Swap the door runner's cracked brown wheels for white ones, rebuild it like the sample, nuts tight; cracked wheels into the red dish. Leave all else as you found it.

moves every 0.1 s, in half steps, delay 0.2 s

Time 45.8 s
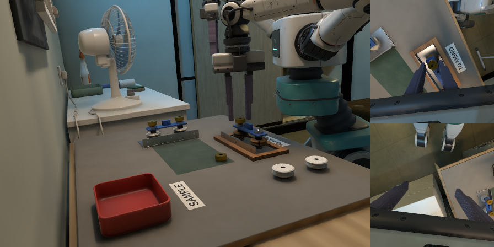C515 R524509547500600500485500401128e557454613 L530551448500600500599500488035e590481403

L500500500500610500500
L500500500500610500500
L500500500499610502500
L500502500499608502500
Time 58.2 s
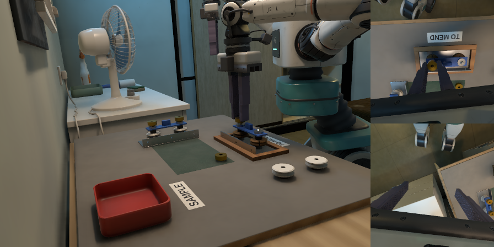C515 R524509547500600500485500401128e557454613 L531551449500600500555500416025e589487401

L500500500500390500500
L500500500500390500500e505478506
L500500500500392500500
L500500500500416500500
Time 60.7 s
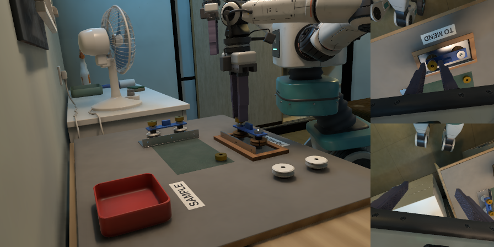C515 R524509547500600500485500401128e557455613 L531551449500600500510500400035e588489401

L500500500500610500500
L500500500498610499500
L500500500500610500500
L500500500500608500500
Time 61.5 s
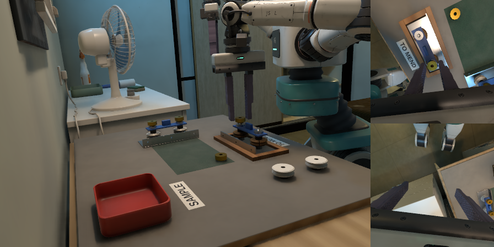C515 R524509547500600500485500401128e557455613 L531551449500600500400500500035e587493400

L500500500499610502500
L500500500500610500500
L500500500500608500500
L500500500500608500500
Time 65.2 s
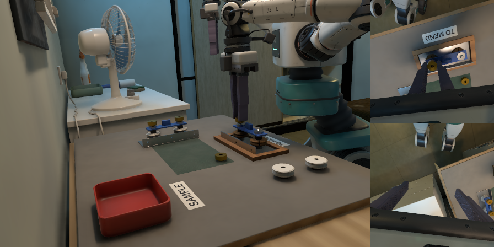C515 R524509547500600500485500401128e557454613 L531551449500600500536500407025e588489401

L500500500500390500500
L500500500500390500500e505484504
L500500500500390500500
L500500500500390500500
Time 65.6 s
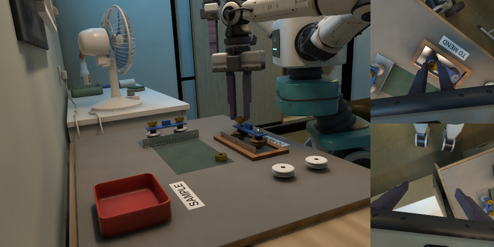C515 R524509547500600500485500401128e557454613 L531551449500600500593500464025e590484402

L500500500500398500500
L500500500500438500500
L500500500500478500500
hold
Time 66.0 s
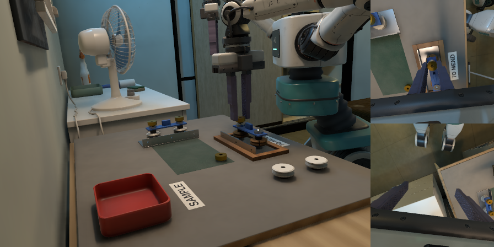C515 R524509547500600500485500401128e557454613 L531551449500600500592500539025e591479404

hold
L500500500500500500510
hold
hold
hold
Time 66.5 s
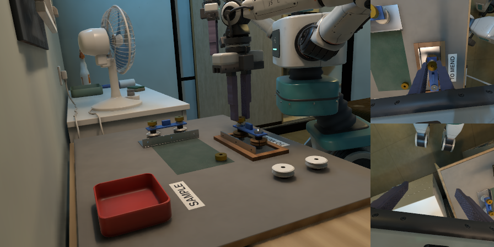C515 R524509547500600500485500401128e557454613 L531551449500600500590500543025e591478404

L500500500500508500500
L500500500500544500500
L500500500500582500500
L500500500500600500500
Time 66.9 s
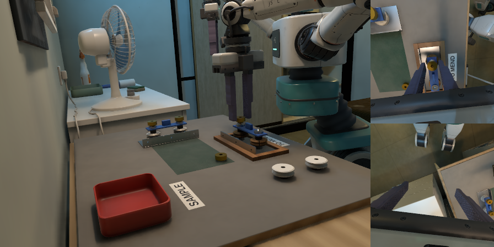C515 R524509547500600500485500401128e557454613 L531551449500600500593500536035e591478404

L500500500500604500500
L500500500500602500500
L500500500500602500500
L500500500500604500500
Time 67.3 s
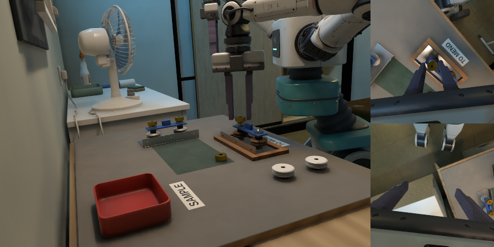C515 R524509547500600500485500401128e557454613 L530551449500600500593500463035e590484402

L501500498500604500500
L501500498498602499500
L500500500500602500500
L500500500500602500500
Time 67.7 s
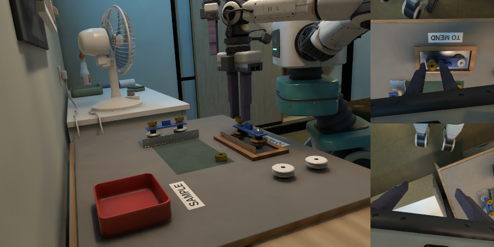C515 R524509547500600500485500401128e557454613 L531551449500600500539500408035e589488401

L500500500499602502500
L500502500499604502500
L500500500500604500500
L500500500500602500500
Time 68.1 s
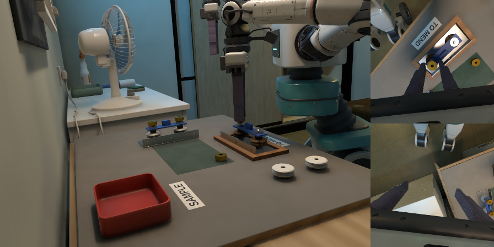C515 R524509547500600500485500401128e557454613 L530551449500600500463500407035e588491401

L500500500500602500500
L502500501500602500500
L500500500500602500500
L500500500499604502500
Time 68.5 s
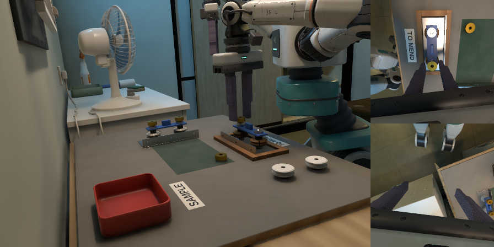C515 R524509547500600500485500401128e557454613 L531551449500600501408500460035e588492400

L500500500499604502500
L500500500500602500500
L500500500500602500500
L500500500500602500500
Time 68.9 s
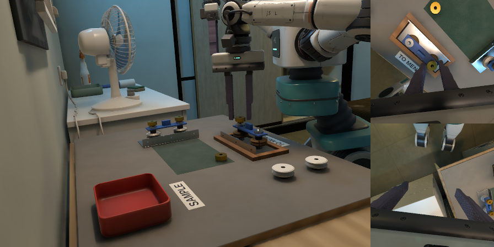C515 R524509547500600500485500401128e557454613 L531551449500600500407500537035e587494400

L500500500500596500500
L498500499500560500500
hold
hold
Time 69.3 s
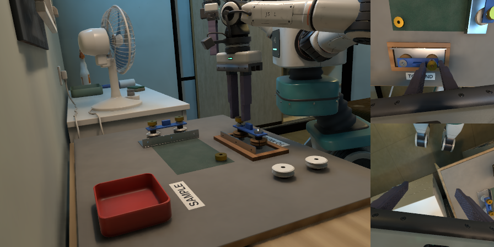C515 R524509547500600500485500401128e557454613 L531551449500600500454500589035e587495400

L500500500500500500500
hold
hold
L500500500500500500465
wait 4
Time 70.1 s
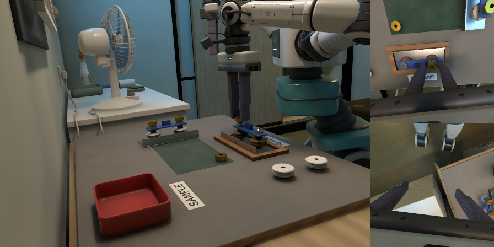C515 R524509547500600500485500401128e557454613 L530551449500600500458500591035e586495400

hold
L500500500500492500500
L500500500500454500500
L500500500500414500500
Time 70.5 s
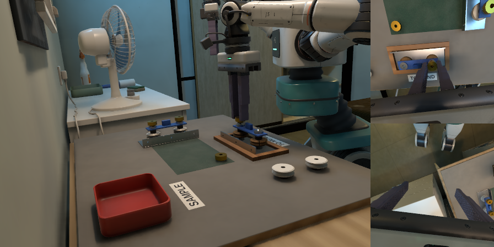C515 R524509547500600500485500401128e557454613 L530551449500600500457500590025e587495400

L502500501500398500500
L502500501500394500500
L500500500500394500500
L500500500500394500500
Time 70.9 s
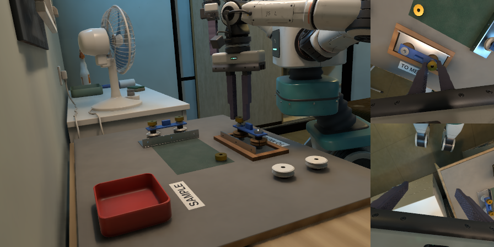C515 R524509547500600500485500401128e557454613 L531551449500600500412500547025e587494400

L500500500500392500500e497504500
L500500500500392500500
L500500500500394500500
L500500500500394500500
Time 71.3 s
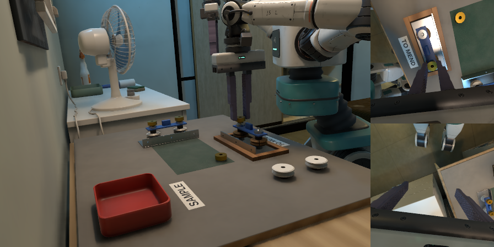C515 R524509547500600500485500401128e557454613 L531551449500600500405500468025e588493400

L500500500500394500500
L500500500500392500500
L500500500500392500500
L500500500500394500500
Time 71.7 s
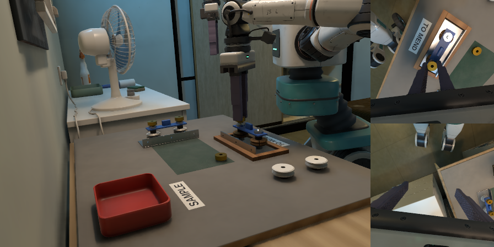C515 R524509547500600500485500401128e557454613 L531551449500600500458500409025e588492401

L500500500500394500500
L500500500500394500500
L500500500500392500500
L500500500500392500500
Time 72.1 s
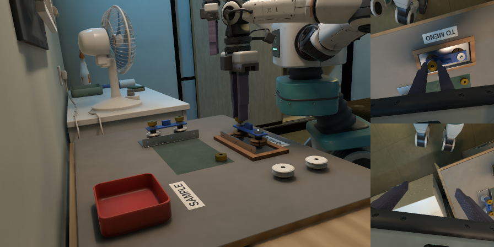C515 R524509547500600500485500401128e557454613 L531551449500600500537500407025e588490401

L500500500500394500500
L498498499502402501500
L500490500502438501500
L500484500500478500500
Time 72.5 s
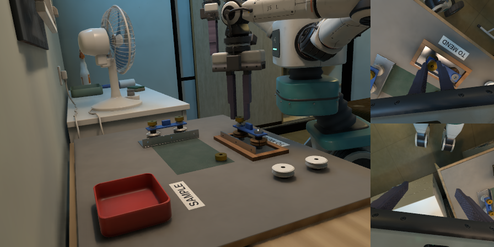C515 R524509547500600500485500401128e557454613 L531551449500600500593500462025e589486402

L500488500
hold
hold
L490492500500498500500
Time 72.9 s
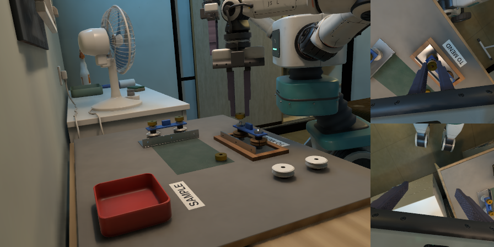C515 R524509547500600500485500401128e557454613 L531548449500600500598500480025e590484402

L480486500500494500500
L464490498500490500500e464512501
L450496498500486500500e461486509
L437500498500482500500e460450520
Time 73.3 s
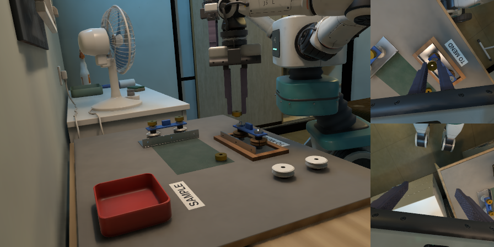C515 R524509547500600500485500401128e557454613 L528546449500600500598500483025e587486402

L422502498502478501500
L416510500502478501500
L420528501500480503500
L436546500500484503500
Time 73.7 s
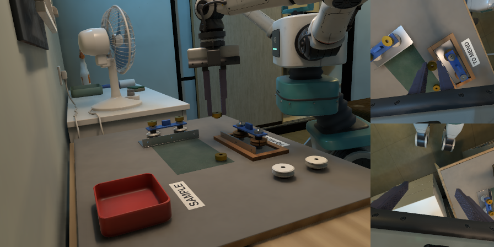C515 R524509547500600500485500401128e557454613 L513547448501600500600499498025e577477407

L461564499500488503500
L482568497
L494554498
L498534499
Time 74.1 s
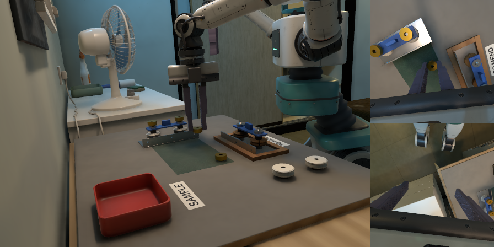C515 R524509547500600500485500401128e557454613 L501558448501600500600499508025e565471413

L502516501
hold
hold
hold
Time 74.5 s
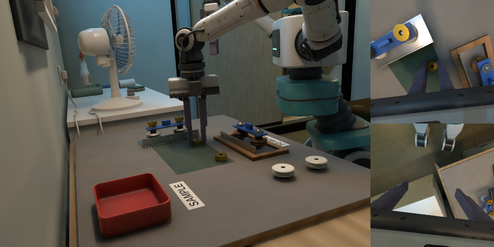C515 R524509547500600500485500401128e557454613 L501564448500600500600500508025e563473413

L501500498500500500513
hold
hold
hold
hold
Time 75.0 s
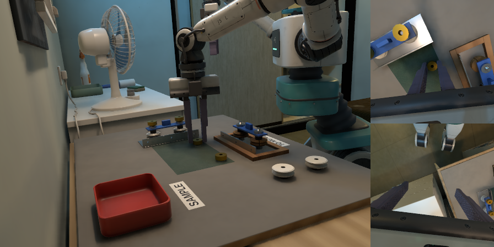C515 R524509547500600500485500401128e557454613 L501564448500600500600500508037e563473413

hold
L500494500
L500476500
L503456500500498500500
L515440496500496500500
L531440491500492500500
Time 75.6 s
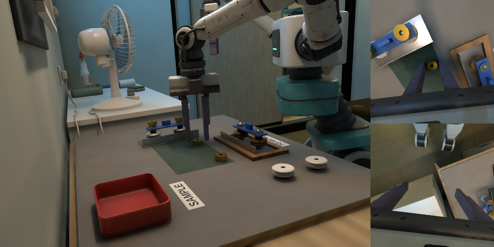C515 R524509547500600500485500401128e557454613 L501562448500600500600500508038e564473413

L555454483498486499500
L569472481500484497500e560544462
L565488483501484498500e551570461
L556498484498486499500e547558470
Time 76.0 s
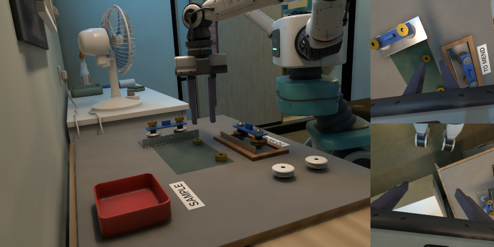C515 R524509547500600500485500401128e557454613 L508550446499600500599501515038e573473409

L555502486498488499500e548514488
L563500484500486497500e569464504
L574500480500482497500e587444514
L563508482498484499500
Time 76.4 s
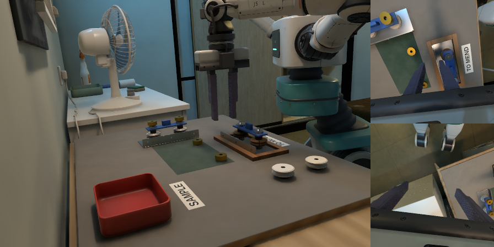C515 R524509547500600500485500401128e557454613 L521548443499600500597501525038e585484403

L543518489501488498500
L521528495501494498500
L507532498
L501522498
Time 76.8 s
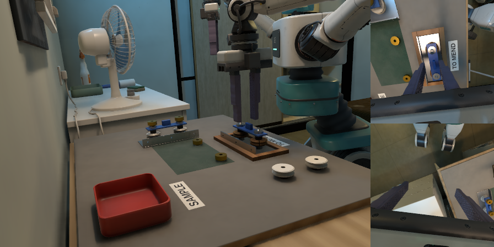C515 R524509547500600500485500401128e557454613 L534550439499600500593500536038e601474406

L500508500
L500502500
hold
L500500500500500500462
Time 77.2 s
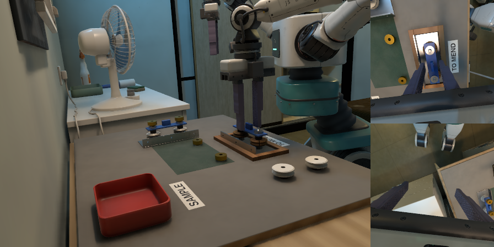C515 R524509547500600500485500401128e557454613 L534555439500600500593500537038e601474406

hold
hold
hold
hold
hold
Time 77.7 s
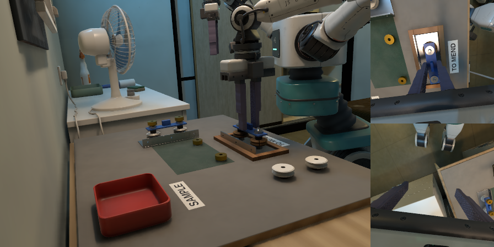C515 R524509547500600500485500401128e557454613 L534555439500600500593500537015e601474406

hold
L500486500
L500468500
L496460499
L491460498
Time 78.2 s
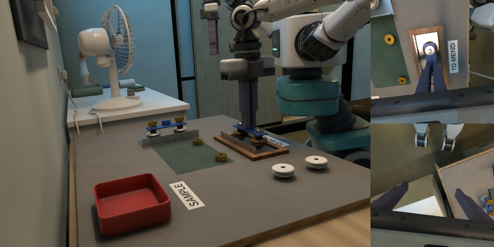C515 R524509547500600500485500401128e557454613 L535554439500600500593500537007e601474406

L478472493
L459488488
L440500481
L423502476
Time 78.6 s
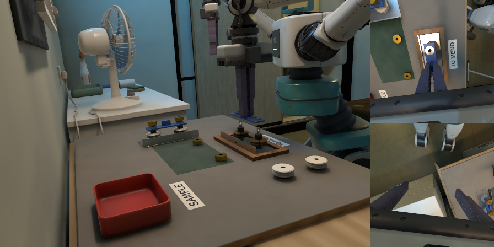C515 R524509547500600500485500401128e557454613 L532546438500600500593500537007e600474406

L419502475
L423504476
L425504477e443472520
L421506476
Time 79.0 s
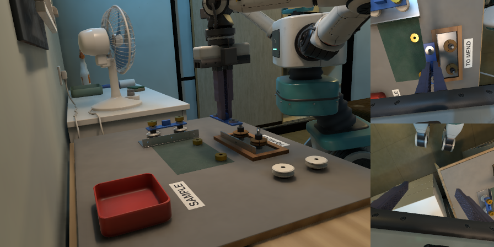C515 R524509547500600500485500401128e557454613 L517546434501600501593499537007e585481403

L422514478
L433534480
L449550485
L469560492
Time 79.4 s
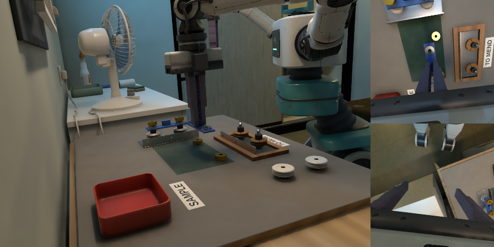C515 R524509547500600500485500401128e557454613 L500548429501600501593499537007e572475409

L485560497
L496548499
L499532502
L502514501
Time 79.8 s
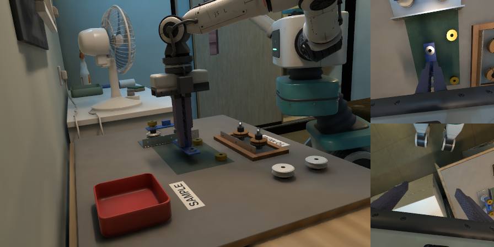C515 R524509547500600500485500401128e557454613 L493561426500600500593500537007e564476411

hold
L500500500
L500500500
L500500500500500500523
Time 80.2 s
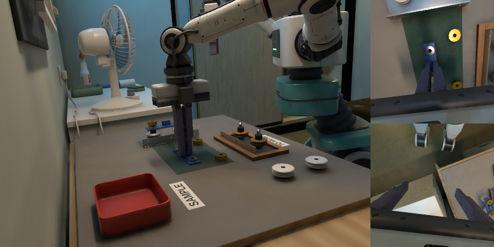C515 R524509547500600500485500401128e557454613 L493565426500600500593500537007e564478411

hold
hold
hold
hold
hold
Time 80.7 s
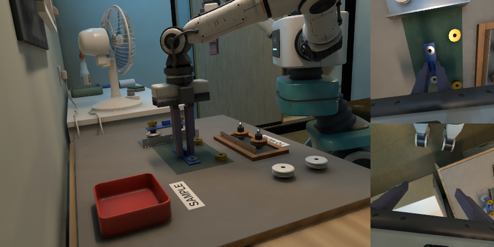C515 R524509547500600500485500401128e557454613 L493565426500600500593500537028e564478411

L500492500
L500470500
L507448500
L523434502
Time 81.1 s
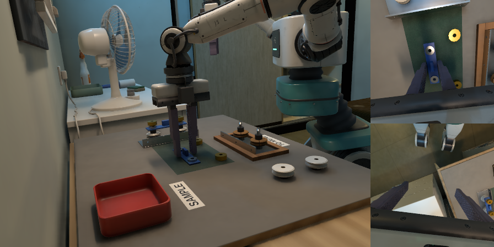C515 R524509547500600500485500401128e557454613 L493564426500600500593500537030e564477411

L540438502
L558458503
L569480504e559550464
L571492505e555554469
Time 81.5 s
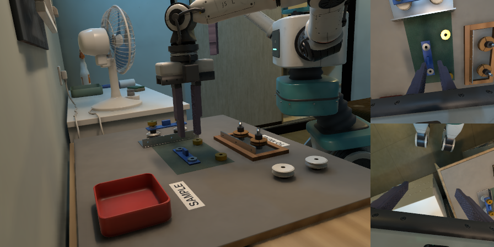C515 R524509547500600500485500401128e557454613 L497551427499600500593501537030e571476409

L564498504e549524484
L561500505e553480499
L565500503e558456508
L579500504
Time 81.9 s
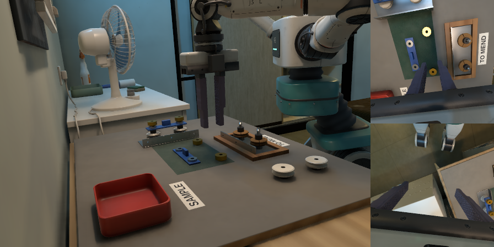C515 R524509547500600500485500401128e557454613 L512548428499600501593501537030e583485403

L592502506
L584516507
L565534506
L538546503
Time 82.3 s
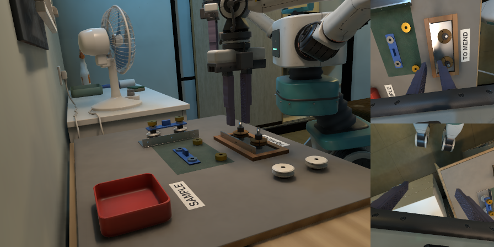C515 R524509547500600500485500401128e557454613 L529549429499600500593501537030e601474406

L516548499
L503532500
hold
hold
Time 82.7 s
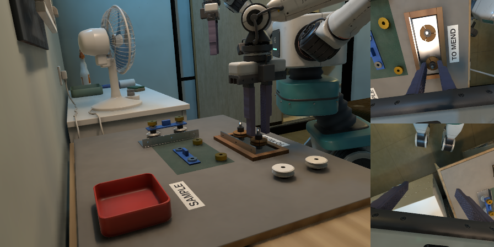C515 R524509547500600500485500401128e557454613 L538558429499600500593501537030e608472408

hold
L500500500500500500470
hold
hold
hold
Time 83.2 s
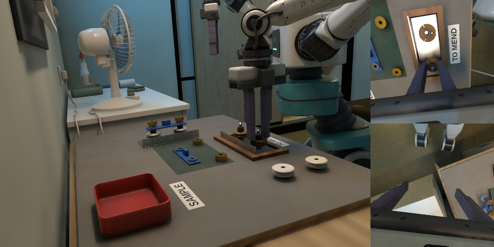C515 R524509547500600500485500401128e557454613 L538559429500600500593500537030e608472408

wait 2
L500498500
L500480500
L500456500
L500442500
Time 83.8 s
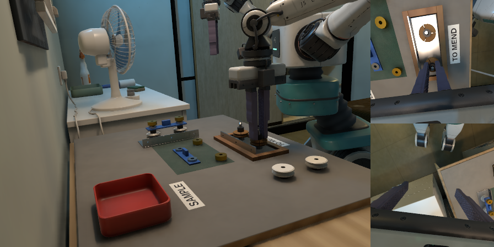C515 R524509547500600500485500401128e557454613 L538559429500600500593500537017e608472408

L496442499
L478458499
L458482499
L431500496
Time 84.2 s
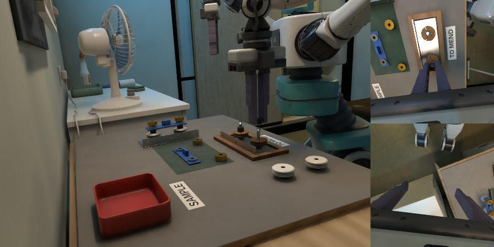C515 R524509547500600500485500401128e557454613 L538547429499600500593501537017e610470409

L408510494
L408524494
L416536496499500502500e413568483
L435552497e435572487
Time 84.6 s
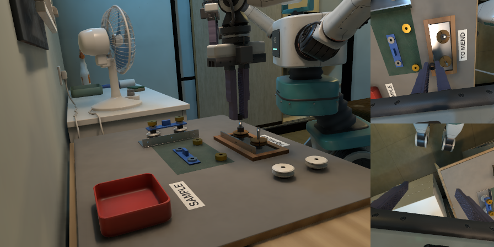C515 R524509547500600500485500401128e557454613 L524546429500600501593499537017e595475405

L460572498
L478572499
L491558498
L497536500
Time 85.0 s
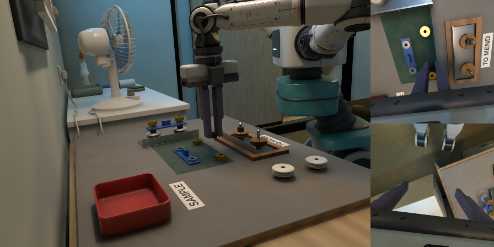C515 R524509547500600500485500401128e557454613 L510558428501600500593499537017e580489402

L499514502
hold
hold
L500500500500500500513
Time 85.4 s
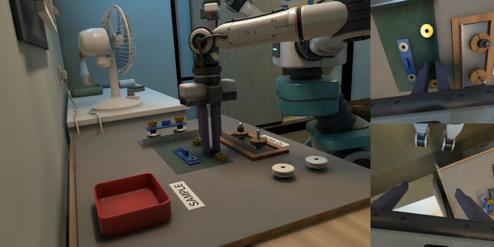C515 R524509547500600500485500401128e557454613 L509566428500600500593500537017e579493402

hold
hold
hold
hold
